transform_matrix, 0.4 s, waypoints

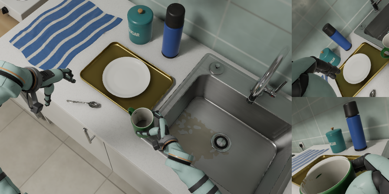R 542 204 115, -21 87 -45, 97 24 1, 71, tips 12 -3 104, 17 82 106, 3 80 106. L 396 399 326, 0 0 -100, -100 0 0, 81, tips 13 10 103, 18 -89 104, 3 -90 105. Camera 206 -46 1088, 38 28 -88, 61 -79 2
right matrix: -0.119 0.971 -0.205 0.542 0.431 0.237 0.871 0.204 0.894 0.015 -0.447 0.115; gripper: 0.071; thumb: 0.012 -0.003 0.104; index: 0.017 0.082 0.106; middle: 0.003 0.080 0.106
left matrix: 0.000 -1.000 -0.001 0.396 -1.000 0.000 -0.001 0.399 0.001 0.001 -1.000 0.326; gripper: 0.081; thumb: 0.013 0.010 0.103; index: 0.018 -0.089 0.104; middle: 0.003 -0.090 0.105

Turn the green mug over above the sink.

right matrix: -0.132 0.951 -0.281 0.508 0.405 0.311 0.860 0.249 0.905 0.000 -0.426 0.098; gripper: 0.057; thumb: 0.017 0.041 0.099; index: 0.017 0.063 0.108; middle: 0.003 0.061 0.103
left matrix: -0.001 -1.000 0.000 0.396 -1.000 0.001 -0.001 0.399 0.001 0.000 -1.000 0.326
